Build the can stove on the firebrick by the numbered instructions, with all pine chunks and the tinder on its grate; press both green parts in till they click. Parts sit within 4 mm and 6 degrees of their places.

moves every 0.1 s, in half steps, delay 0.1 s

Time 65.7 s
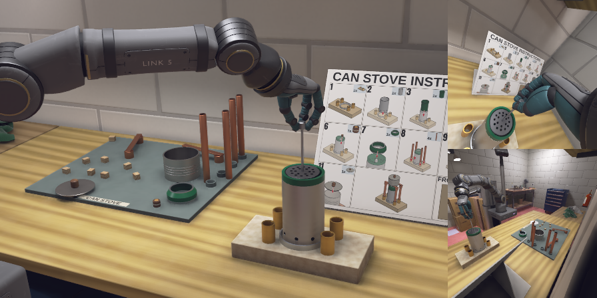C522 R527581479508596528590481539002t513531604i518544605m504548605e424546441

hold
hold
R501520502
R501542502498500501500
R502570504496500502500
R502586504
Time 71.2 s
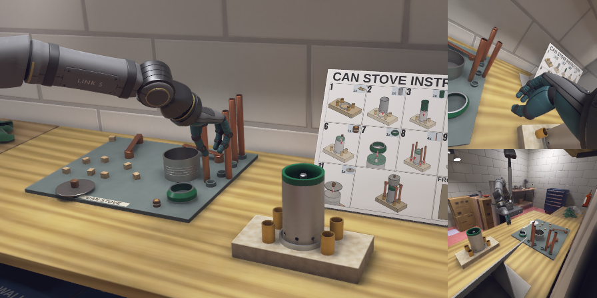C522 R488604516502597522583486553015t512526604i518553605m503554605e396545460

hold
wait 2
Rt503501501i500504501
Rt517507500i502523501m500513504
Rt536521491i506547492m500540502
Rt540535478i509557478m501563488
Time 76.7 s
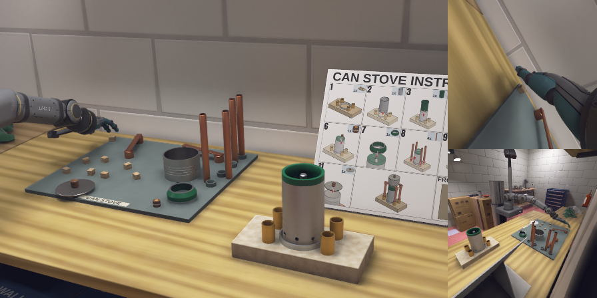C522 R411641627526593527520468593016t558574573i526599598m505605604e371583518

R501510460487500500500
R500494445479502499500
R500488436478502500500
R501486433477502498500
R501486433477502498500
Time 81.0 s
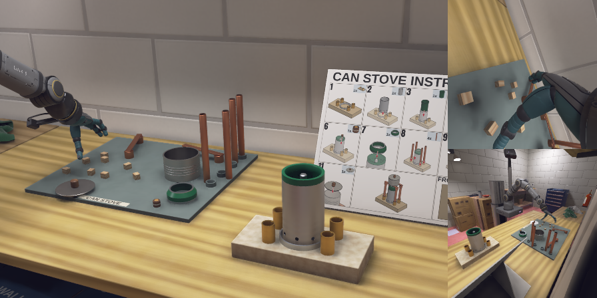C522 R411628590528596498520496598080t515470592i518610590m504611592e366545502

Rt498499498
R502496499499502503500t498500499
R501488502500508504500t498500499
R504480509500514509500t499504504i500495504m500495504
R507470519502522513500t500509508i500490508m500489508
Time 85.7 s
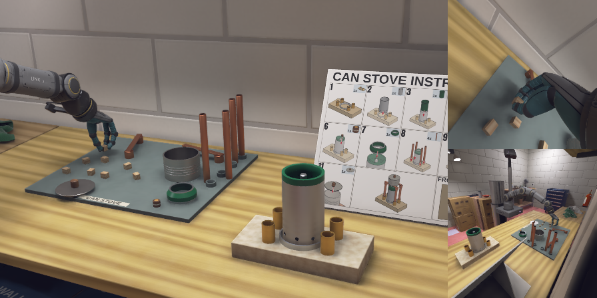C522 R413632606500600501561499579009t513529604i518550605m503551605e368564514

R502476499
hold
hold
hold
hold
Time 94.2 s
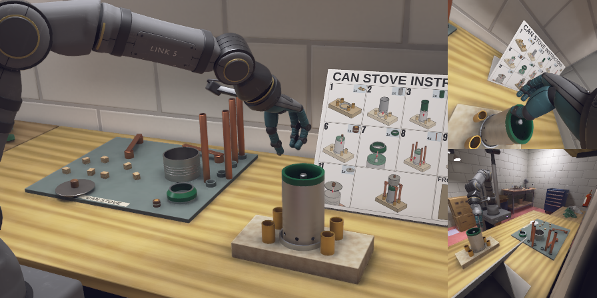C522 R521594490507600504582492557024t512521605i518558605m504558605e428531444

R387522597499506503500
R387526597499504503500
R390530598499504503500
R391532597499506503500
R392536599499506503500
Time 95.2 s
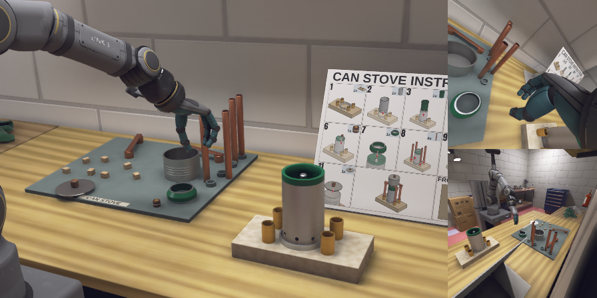C522 R479605528504600502586495551028t512519605i518560605m504560605e411529453

R396542601499506503500
R398542601499506503500
R399546600499504503500
R402548601500504504500
R404552600500504504500
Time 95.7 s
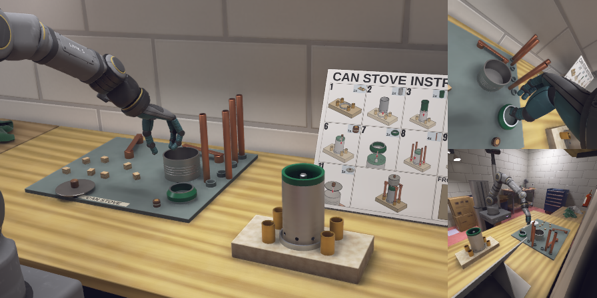C522 R459614547503600501588497548028t512519605i518560605m504560605e405534466

R408556595
R416560587499504503500
R436556569
R456550550499502503500
R476534529
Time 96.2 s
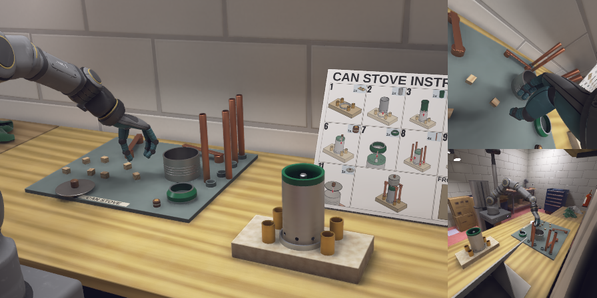C522 R442624564501600500589499546028t512519605i518560605m504560605e399546479

hold
hold
hold
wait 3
R501510502500502500500
R501522506
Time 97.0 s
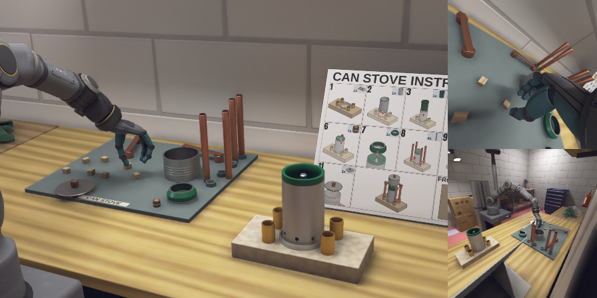C522 R440628567500600500589500546028t512519605i518560605m504560605e398550483

R502538508500504500500
R502544508t501504500i500497500m500498500
R503546505t501506500i500495500m500496500
R502538504t500506500i500495500
R500526500t500505500i500495500m499496500
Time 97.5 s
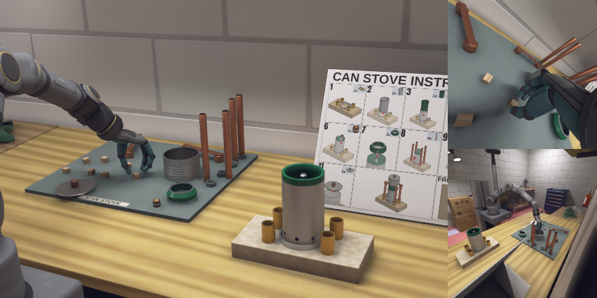C522 R440635568500600500590500544021t513523605i518557605m504558605e398554486

Rt500504500i500495500m499496500
Rt500504500i500494500m500496500
R502500499t500505500i500494500m500496500
R502500499t500501500i500499500m500496500
Rt500500499m500495500
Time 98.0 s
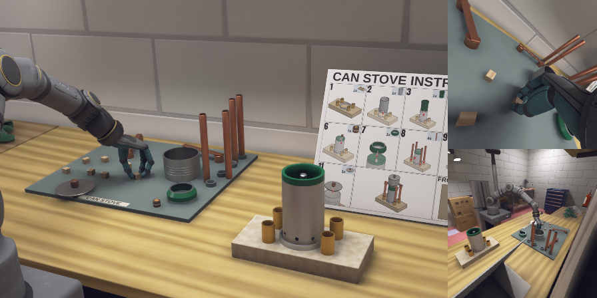C522 R440637568500600500590500544011t513528605i518550606m503552605e398556487

Rt500504499i500496499m501500500
R502498499t501509498i500493498m500500499
R502488499t501513497i500491498m500499499
R502474499t501513496i499491497m500497499
R502456499
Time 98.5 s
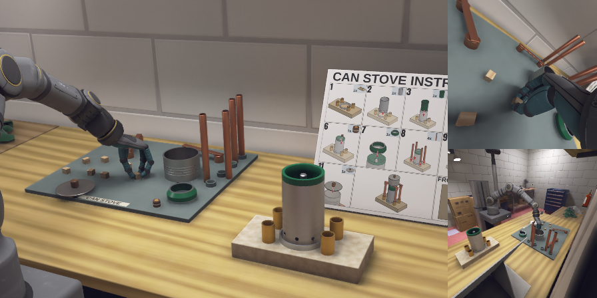C522 R440637568500600500590500544009t512529605i518550606m503552605e398556487

R502444499m500496498
R502444499
R502452499
R502468499
hold
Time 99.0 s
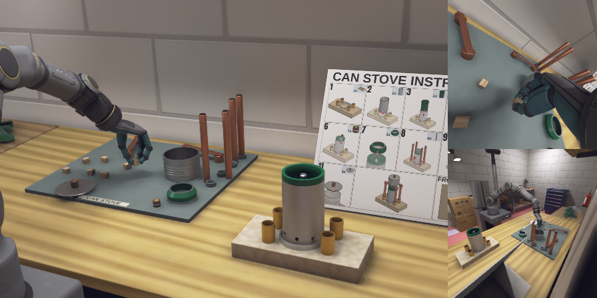C522 R440628568500600500590500544009t512529605i518549606m503551605e398552484

hold
hold
hold
R511488490
R524474477502502499500
R547458455
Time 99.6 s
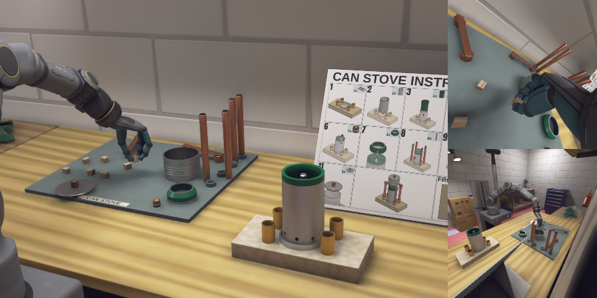C522 R440626568500600500590500544009t512529605i517549606m503551605e399551483

R566448435501502497500
R582442418501502497500
R592442409
R598444404501504497500
R600448403
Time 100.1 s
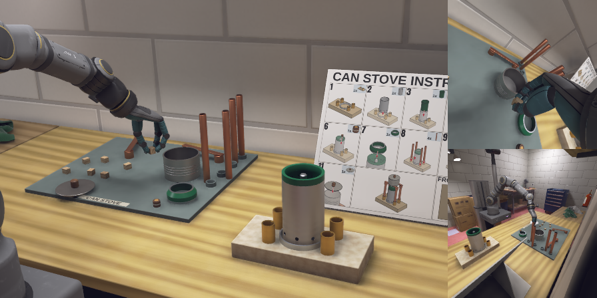C522 R454616555501600501590498543009t512529605i517549606m503551605e402541475

R601452400501504497500
R601454400499504498500t503512496i500491497
R601458400501504497500
R602460399
R602462399501504497500
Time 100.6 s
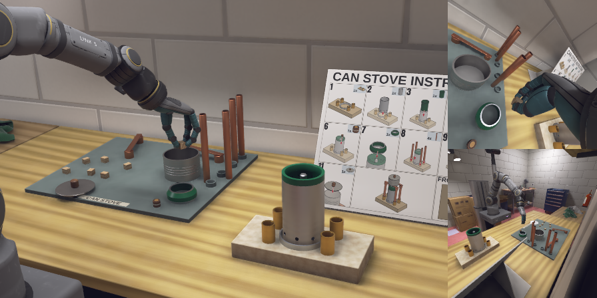C522 R473607536503600502591496541008t513529605i518549606m503551605e407532463

R604462399
R602460399501504497500
R602460399t502510497m500498499
R602462399500504496500t502509497i499492497
R604464399t502510497
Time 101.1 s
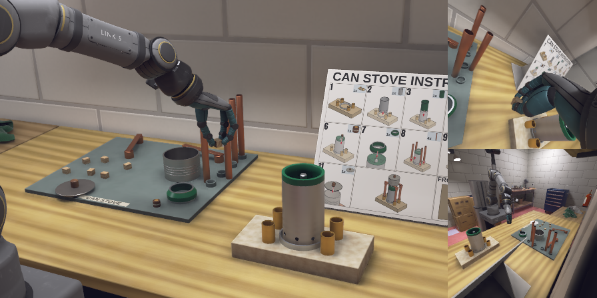C522 R493599516504600502592495539009t513529605i519549606m503551605e413529453

R604468399500504496500t502511497i499491497
R606470398t502512496
R605476396501504497500
R605482396501504497500i498490496
R605490396t502510497i498491496
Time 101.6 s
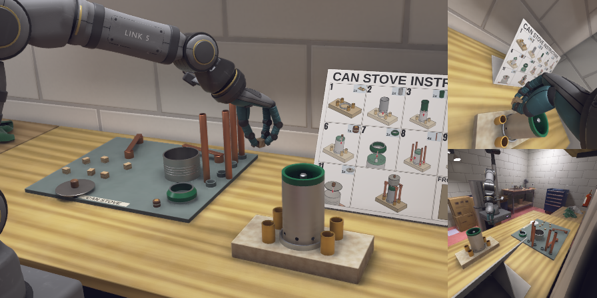C522 R513594497506600503593493537008t513529604i519549606m503551604e419529448

R602496399501502497500t502508498i499492497m501498500
R589508413501502497500t502509498
R571520430
R545532456501502497500t502510497
R523540478
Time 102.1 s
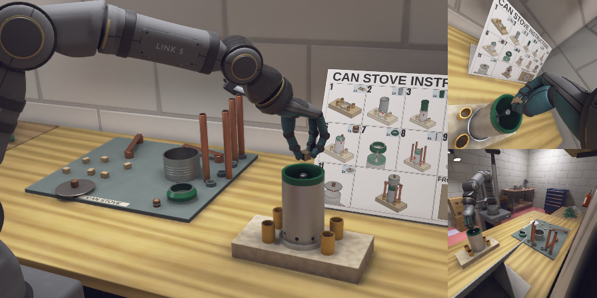C522 R530594480508600503593492535009t513528605i518549606m504551605e429532446

R509532491
hold
hold
hold
hold
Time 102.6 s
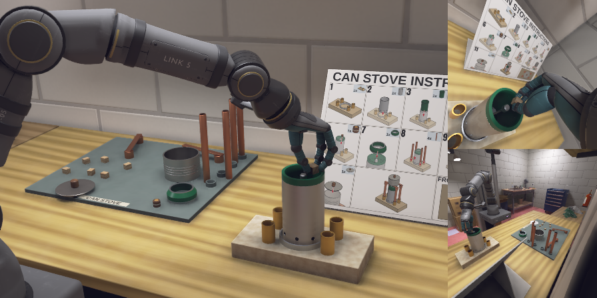C522 R532599478508600503593491535009t513529605i518549606m504552605e432533445

hold
hold
hold
hold
R499500503
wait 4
R500498500t501505499i500496499m500499500
R500496500t501500500i500499500m500499500
R500494500t500499500i500501500m500501500
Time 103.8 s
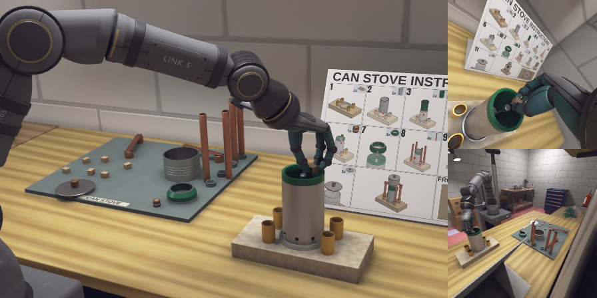C522 R532599478508600503593491535010t513528605i518550606m504552605e432533445

R501492502t500498500i500502500m500502500
R501480502t500498500i500502500m500503500
R495468504500498500500t500498500i500503500m500503500
R472464525500494500500t500496500i500505500m500504500
R444468549498490501500t500499500i499502500m500500499
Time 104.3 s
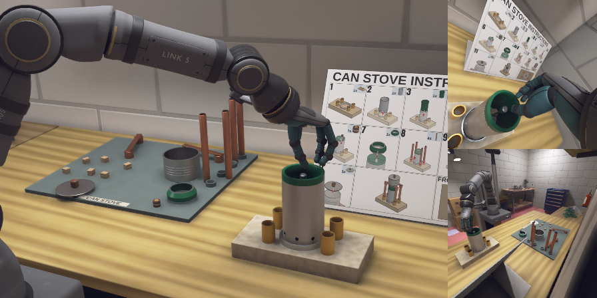C522 R532596478508600503593491535016t513525605i518553606m504555605e431533445

R413484573499486503500t500495499i499506499m500504499
R398500587499482503500t500495499m500504500
R391512591499480503500
R390518593499480503500t500497500
R388522594499480503500
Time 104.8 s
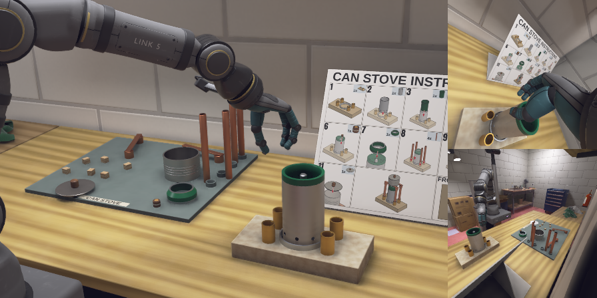C522 R515594492507600504589492544028t513519604i517560605m504560605e422529445

R389526596499480503500
R388530594499480503500
R390534593497480504500
R390536593497480504500
R391538592497480504500
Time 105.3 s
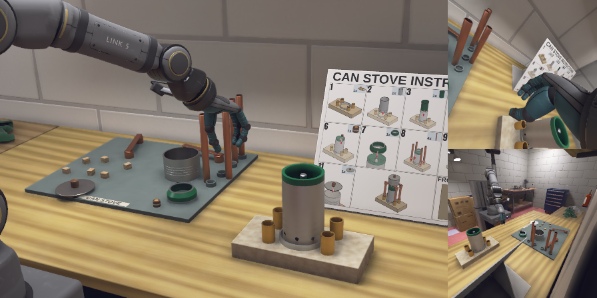C522 R494599510505600503583494556029t513518604i517560605m504560605e415527445

R391538592499480503500
R391538592499480503500
R389538592499480503500
R389538592499480503500
R389538592499480503500
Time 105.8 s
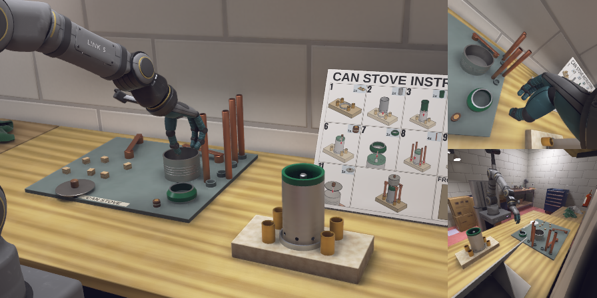C522 R473607528503600502575496566029t513518604i517560605m504560605e411527450

R391536592499480503500
R391536592499480503500
R391536592499480503500
R390538593498480501500
R390538593498480501500
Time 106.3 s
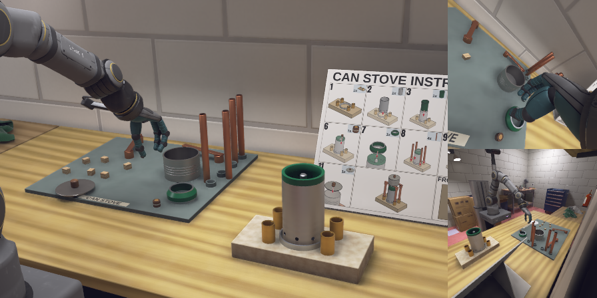C522 R451614546502600502565498576029t513518604i517560605m504560605e408531459

R391542591498482501500
R392542590499482503500
R397544585499482503500
R405544579499482503500
R422542564499484503500
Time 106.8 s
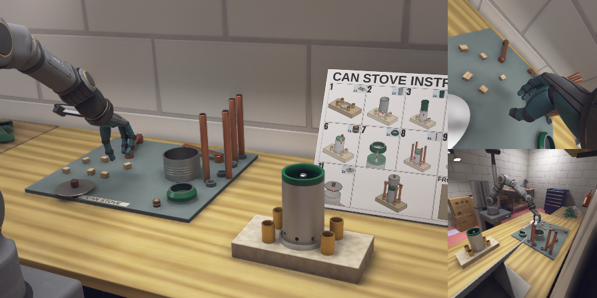C522 R430622563501600500556499583029t513518604i517560605m504560605e403538471

R445534547
R467524527500492500500
hold
R495504504
hold
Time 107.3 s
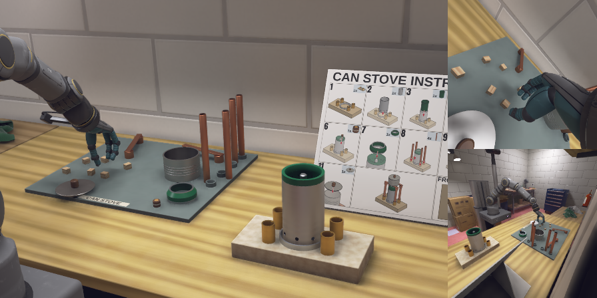C522 R421628571500600500550500587029t513518604i517560605m504560605e400544478

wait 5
R504498498
hold
hold
hold
hold
R499512503501502502500
R498524505
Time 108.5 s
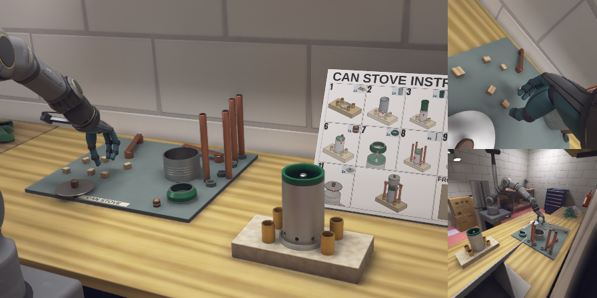C522 R421628571500600500550500587029t513518604i517560605m504560605e400544478

R497538508501504502500
R496546506t500503500i500498500m500497500
R497546504t500506500i500496500m500495500
R499540503m500495500
R503526501t500505500i500496500m500495500
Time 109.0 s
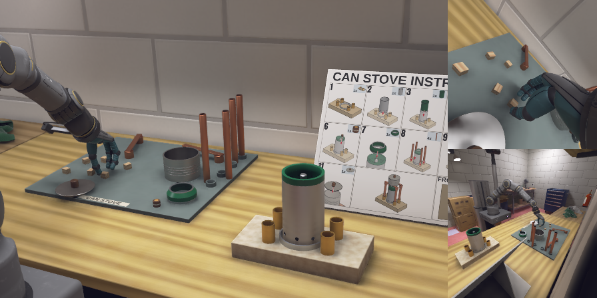C522 R420635572500600500551500586022t513522604i517557605m504556605e399548481

R502514499t500504500i500496500m500495500
Rt500504500i500496500m500495500
Rt500504500i500496500m500495500
Rt500504500i500496500m500495500
Rt500499500i500495500m500499500
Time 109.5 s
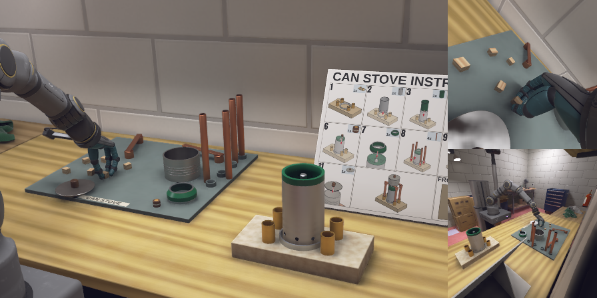C522 R420638572500600500551500586011t513527605i517552605m504550606e398549482

Rt500503499i500499500m500499499
R502498499t500508498i500498499m500498499
R502488499t501513496i500496498m500497498
R502474499i500494497m500496498
R502456499i500493498m500496499
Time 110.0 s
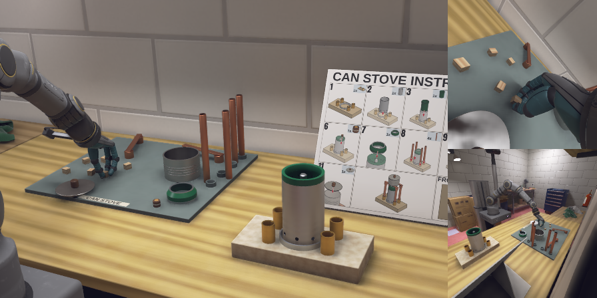C522 R420637572500600500551500586006t512530604i518551605m504547604e398549482

R502444499i499491497m500498500
R502444499
R502452499
R502468499
hold
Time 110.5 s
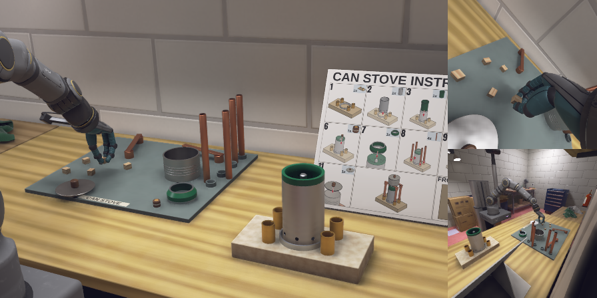C522 R420628572500600500551500586004t512531603i517552605m504545604e399545479

hold
hold
hold
R513488489
R528476475500498500500t503507498
R555462453
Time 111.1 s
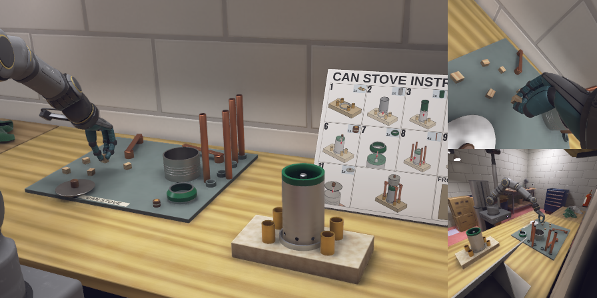C522 R421626572500600500551500586004t512531603i517552605m504545604e400544478

R578454431502498499500
R597450415502498499500
R606450407502496499500
R612454401502496499500
R612456401502496499500
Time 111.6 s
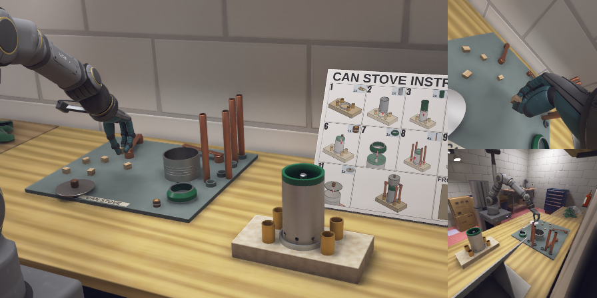C522 R436617558500600501550499587005t513531604i517551605m504545604e406536468

R614458400501496497500
R613462399501496497500
R615464398
R615464398502496499500
R616464400502496499500
